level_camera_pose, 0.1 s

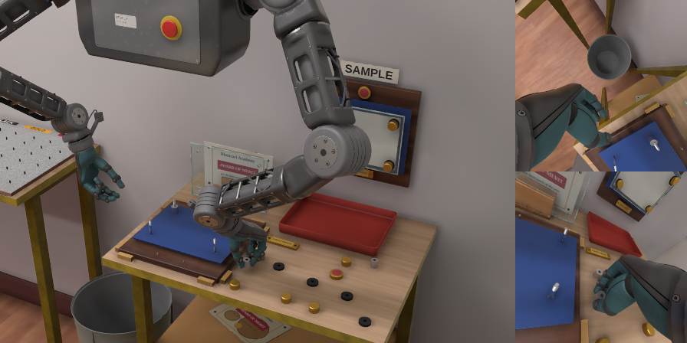R -14 996 1398, 0 100 0, 81 0 59, 11, tips 15 33 125, 23 58 126, 7 59 125, -10 40 61. L -360 931 1619, 78 50 -37, 46 -86 -20, 30, tips 15 -24 125, 24 -69 125, 6 -70 126, -10 -40 66. Base. Camera 1025, 1 47 88, 100 -1 0
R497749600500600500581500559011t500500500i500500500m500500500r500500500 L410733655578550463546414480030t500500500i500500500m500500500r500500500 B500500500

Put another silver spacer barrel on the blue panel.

R491742602500600500575500566000t501509498i500496499m500495498r500500498 Li500501501
